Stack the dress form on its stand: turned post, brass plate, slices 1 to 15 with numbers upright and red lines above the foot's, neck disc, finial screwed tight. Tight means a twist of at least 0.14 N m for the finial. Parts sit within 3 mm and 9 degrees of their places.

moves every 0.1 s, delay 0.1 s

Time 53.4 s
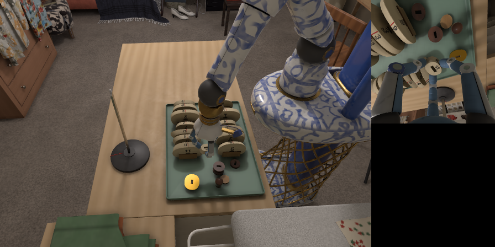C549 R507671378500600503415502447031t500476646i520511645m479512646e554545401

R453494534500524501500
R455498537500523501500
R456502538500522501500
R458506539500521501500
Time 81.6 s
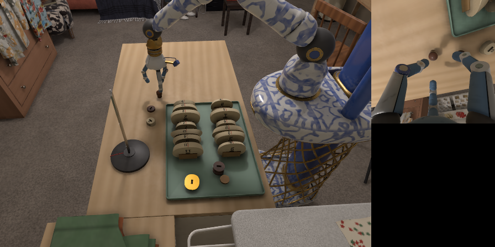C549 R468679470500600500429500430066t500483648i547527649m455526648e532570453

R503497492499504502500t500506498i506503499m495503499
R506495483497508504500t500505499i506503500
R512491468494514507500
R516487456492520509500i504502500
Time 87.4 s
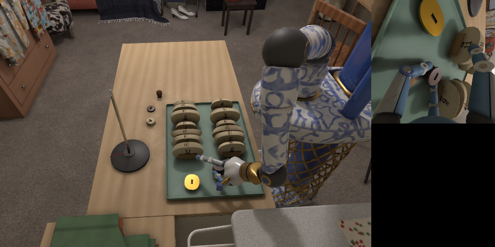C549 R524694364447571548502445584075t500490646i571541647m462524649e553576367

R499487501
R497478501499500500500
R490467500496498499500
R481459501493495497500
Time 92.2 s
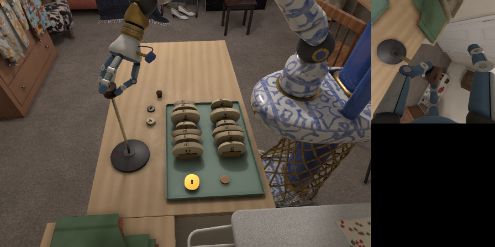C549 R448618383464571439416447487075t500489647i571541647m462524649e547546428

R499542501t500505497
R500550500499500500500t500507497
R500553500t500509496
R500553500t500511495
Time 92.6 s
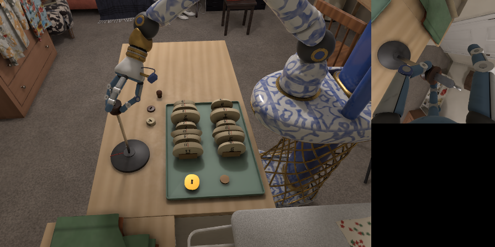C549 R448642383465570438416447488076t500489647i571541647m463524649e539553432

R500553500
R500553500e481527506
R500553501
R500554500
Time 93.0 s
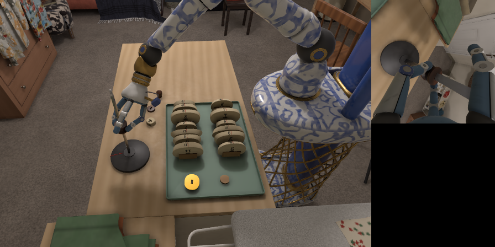C549 R448662383465570438416447488075t500490647i571541647m462524649e531566435

R499553500
R499550500
R500541501t500501500
R500531500
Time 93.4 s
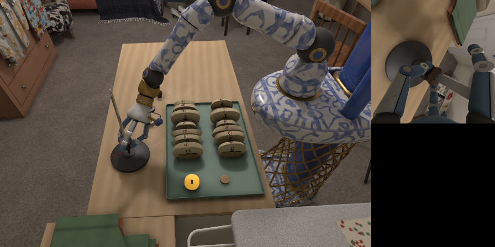C549 R448685383465570438416447488076t500488647i571541647m462524649e524581439

R500519500
R500508500t500505498
R501503500t500508497
Rt500511495
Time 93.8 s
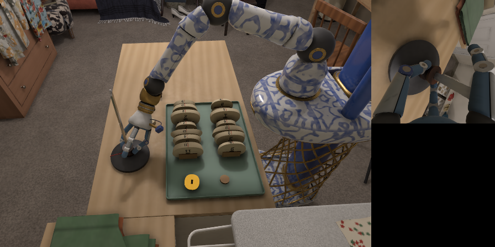C549 R448689383465570438416447488076t500488648i571541647m463524649e523585440

hold
R500499500
Rt500502499m490505500
Rm487508501
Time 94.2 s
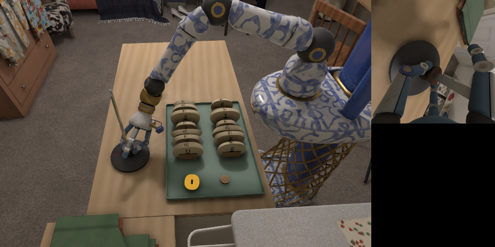C549 R449689382465570438416447488078t500489647i571541647m459526649e523585440

Rt500503498m482511499
Rt500504498m486508499
Rt500505497m491505500
Rt500505497
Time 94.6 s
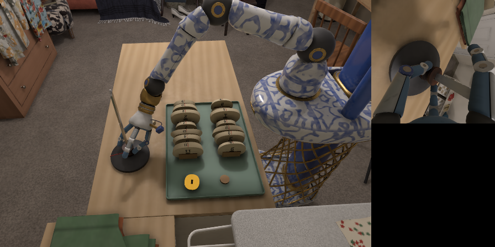C549 R449689382465570438416447488091t500490646i571541647m442536649e523585440

Rt500505497m497502501
Rt500505498m496503500
Rt500504499m495503500
Rt500504500m494503499
Rt500503501
hold
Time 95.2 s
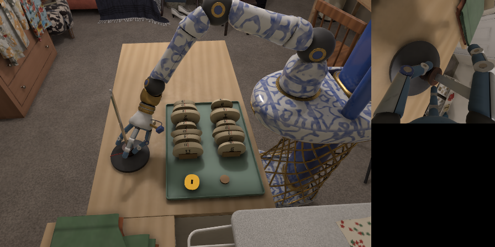C549 R449689383465570438416447488095t500491647i571541647m435540649e523585440

Rt500502500m498501500
Rt500502498
R501499502t500501497
R505497505t500501495
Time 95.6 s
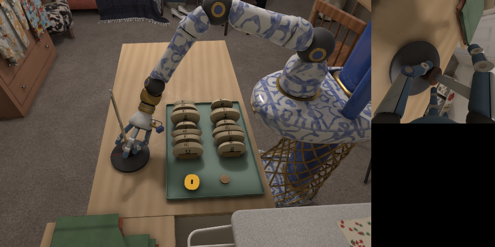C549 R449688383465570438416447488097t500491646i571541647m433541649e523585441

R510495511
R514494517t500499498
R518491524t500499502m499500499
R520488527t500499503m498499499
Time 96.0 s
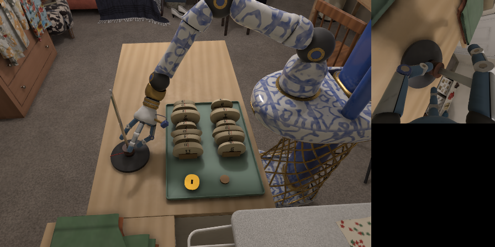C549 R456685392464570438416447488097t500490645i571541647m433541649e526580448

R519482519500501500500m498499498
R517478506501502500500e515474507
R514471486501503500500m499500499e514471497
R512465469502505501500e514472494
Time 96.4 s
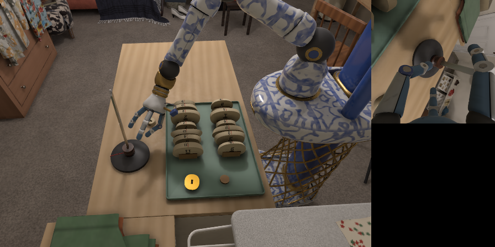C549 R462676392462570440416446490098t500490646i571541647m432540647e533570453

R513465461502506502500
R518469457502506501500m499500500e508506527
R525474457502506501500e501529539
R529478459502507502500e495533526
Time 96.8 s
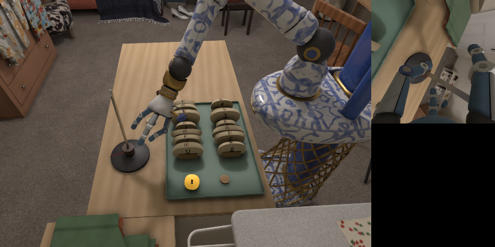C549 R470663374455572447416445496099t500490646i571541647m431540647e536571462

R534487461502508503500e489529508
R541500464501508503500e485526496
R545512472500507502500e483528488
R548521477501507501500e481530483
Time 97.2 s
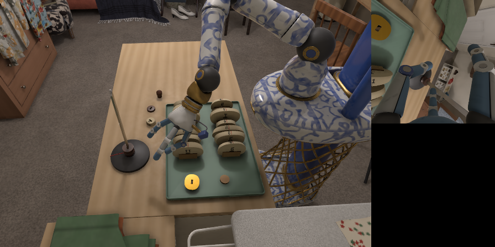C549 R490663359446571455419442505099t500490646i571541647m430540647e530583462

R549527481501506501500e480533477
R548530485501505501500e481535473
R545533489501505500500e483538469
R539534491501505500500e486538468
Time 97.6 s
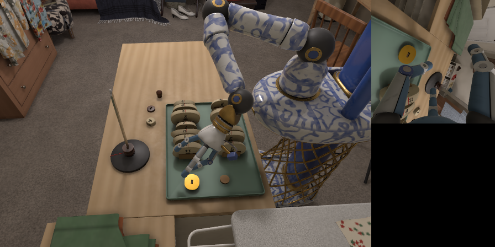C549 R508674353442571459420441511099t500490646i571541647m430540647e522598450

R527532494
R516528497500501500500
R508519499500501500500
R503512500
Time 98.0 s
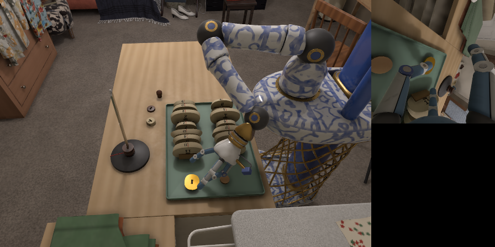C549 R516687351441571461421441513099t500490646i571541647m430540647e520609442

hold
hold
hold
hold
R497504498
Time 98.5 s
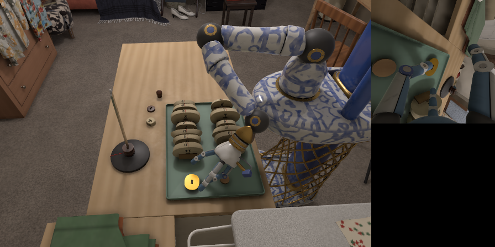C549 R516687351441571461421441513099t500490646i571541647m430540647e520610442

R493509497
R489512495e500508498
R487514493e500511497
R487514493e500510496
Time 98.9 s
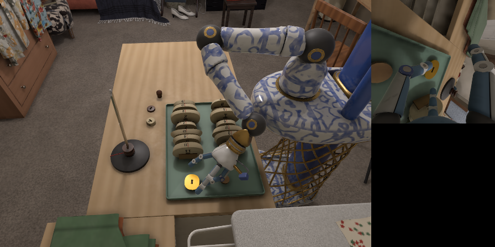C549 R512692349441571462421441513099t500490646i571541647m430540647e519613441

R489512494e500507495
R492507496e500504497
R495505498e500502499
R498502499e500502500
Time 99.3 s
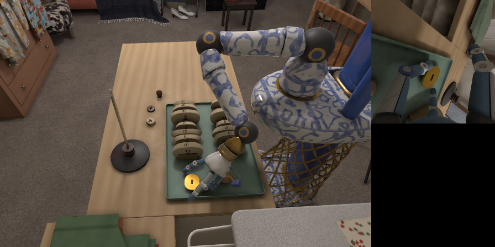C549 R508696347441571461421441513099t500490646i571541647m430540647e519616439

hold
Rt500500501
hold
Rm503499499
Rm507496501
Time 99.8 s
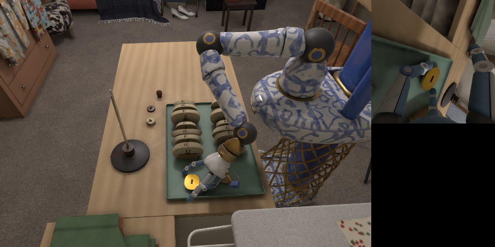C549 R508696347441571461421441513097t500491647i571541647m432539647e519616439

Rt500499499m507496501
Rm509495501
Rm508495501
Rm508496500
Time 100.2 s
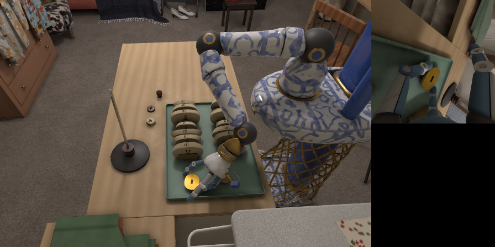C549 R508696347441571461421441513091t500490646i571541647m441534648e519616439

R500500500t500500501m508496500
Rt500501501m508496499
Rm509495499
Rt500502501m510493500
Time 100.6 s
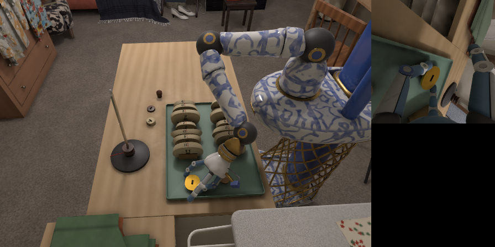C549 R508696347441571461420441513088t500490647i571541647m445533647e519616439

Rm513491500
Rt500502500m516489500
Rt500502499m517488500
Rt500502497
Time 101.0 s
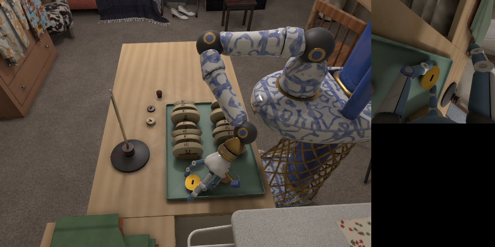C549 R508696347441571461420441513087t500490648i571541647m445531646e519616439

Rt500502496
hold
R500500499
R500499499
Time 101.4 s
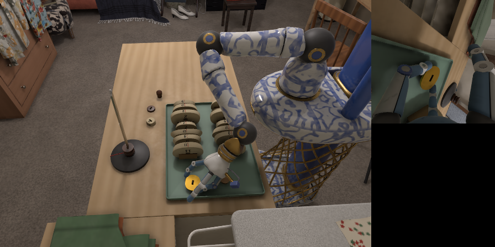C549 R508696347441571461421441513088t500489645i571541647m445531646e519616439

R500494500
R500488501
R500478504500499500500
R499468509500497500500e503472516
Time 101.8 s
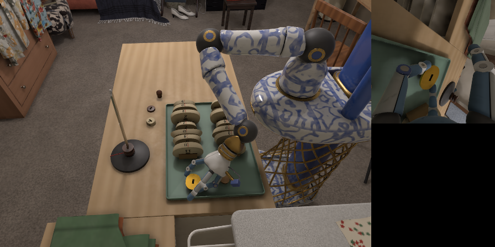C549 R508691347441571461420441513088t500487646i571541647m447530647e519611441

R499462521500493500500e509463535
R499460533500490500500e518454550
R499460542500488500500e530448558
R499461546501486500500e542444560
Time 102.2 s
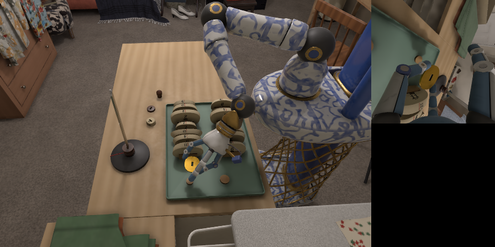C549 R507674360447571453419441502088t500486646i571541647m447530647e527593460

R498460548500485500500e554438553
R497460548500486500500e562433541
R496460547500486500500e568430521
R494459546500486500500
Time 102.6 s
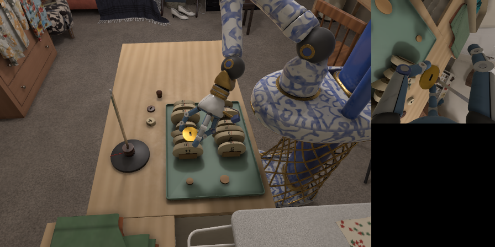C549 R507657380458571444421441485088t500486646i571541647m447530647e552564478

R492458544500486500500
R489457542500487500500
R484456539500489500500
R479456534500491500500
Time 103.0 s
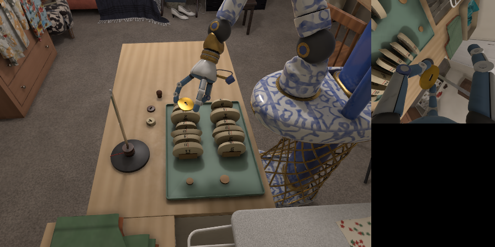C549 R501636400470571436425441469088t500486646i571541647m447530647e575540467

R471457525500494500500
R464459514
R458464499499503500500
R454469487499507500500
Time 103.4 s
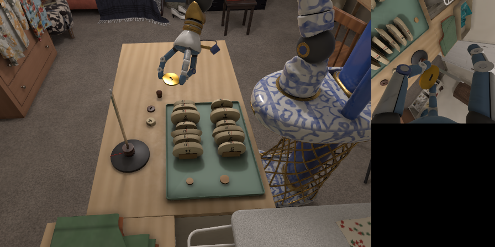C549 R485620404471571436425441469088t500486646i571541647m447530647e575536459

R453476476500510501500
R453482468500513501500
R454487463500515501500
R455490461500515501500
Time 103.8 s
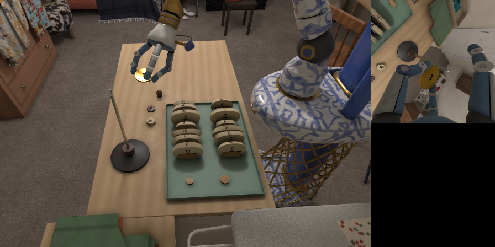C549 R465613390460571443420442483088t500486646i571541647m447530647e564538449

R457493460500514501500
R461496463500512501500
R468498469500509502500
R475501475500505502500
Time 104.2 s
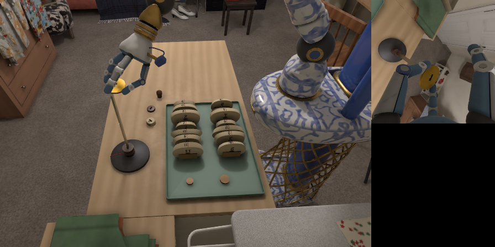C549 R449612375452571449419441495088t500486646i571541647m447530647e553542435

R485502485500503501500
R492501493
hold
hold
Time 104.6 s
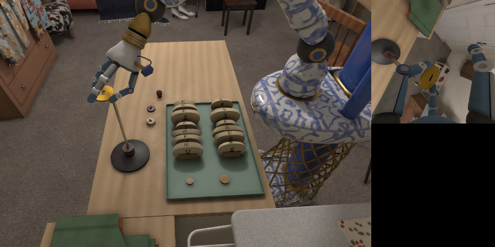C549 R446612372451571450419441496088t500486646i571541647m447530647e549544431

R500500500
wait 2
R501499504500499499500
R503498509499499498500
R504498515498499496500
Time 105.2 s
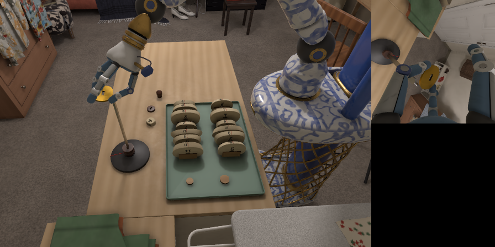C549 R446612374452572449418442496088t500486646i571541647m447530647e550544433

R505500518499499494500
R504503513499499495500
R502506508499499497500
R501507504
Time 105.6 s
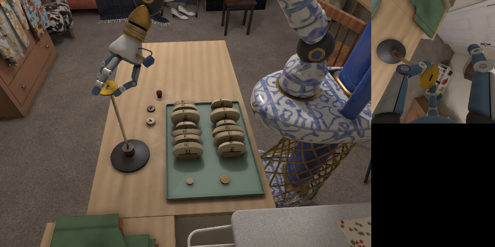C549 R448613379457574448415447496088t500486646i571541647m447530647e549545436

R500507501
R500506500
R500504500
hold
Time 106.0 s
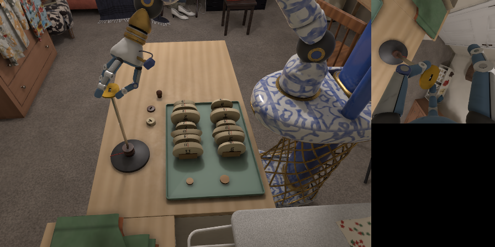C549 R448616380458574447415448496088t500486646i571541647m447530647e548545437

R500500500
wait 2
R500501500
R500503499
R501504499499499500500
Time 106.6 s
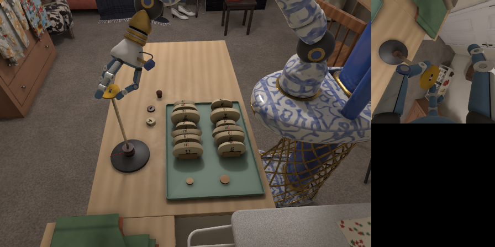C549 R448617380458574447415448496088t500486646i571541647m447530647e548546437

R501504499
R500503500
R500502501
R500502502
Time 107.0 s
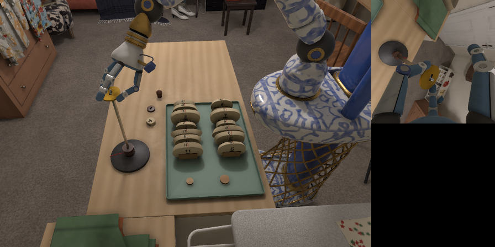C549 R448619379458573446415448495088t500486646i571541647m447530647e547546438

R500502502
R500502502
hold
R500501501
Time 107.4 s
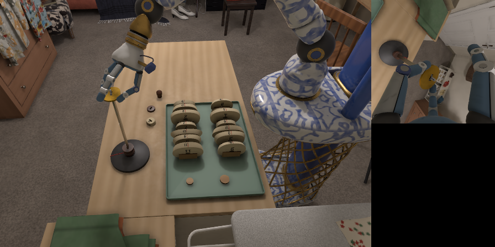C549 R448620380458573446415448495088t500486646i571541647m447530647e547547438

R500500501
hold
hold
hold
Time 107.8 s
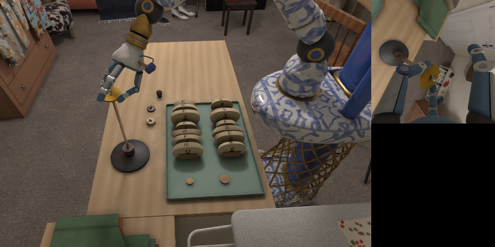C549 R448620380458573446415448495088t500486647i571541647m447530647e547547438

hold
hold
R499499501
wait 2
R500503501
R500509500
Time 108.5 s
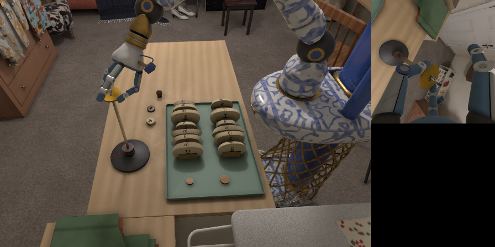C549 R448620380458573446415448495088t500485647i571541647m448530647e547547439

R500521500
R500533500
R500544500499500500500
R500550500
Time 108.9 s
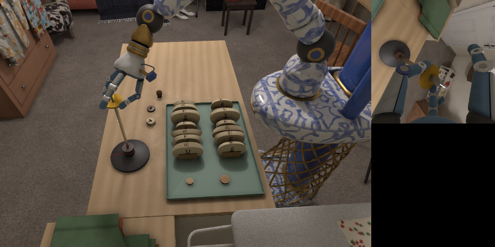C549 R448631380458573446415448495088t500485647i571541647m448530647e542552441

R500553500
R500553500
R500553501
R501554501
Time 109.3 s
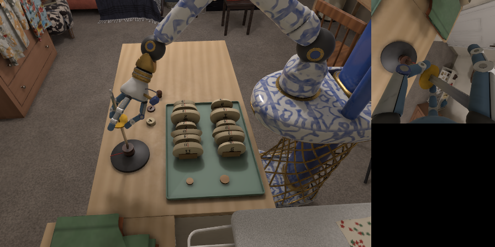C549 R448657380459573445415448496088t500485647i571541647m448530647e533565446

R501553500
R501550500
R500541500
R501531501
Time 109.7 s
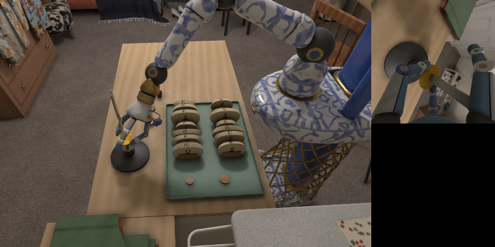C549 R448679380459573445415448495088t500485647i571541647m448530647e526581449

R501518501
R500508500
R500502500
hold
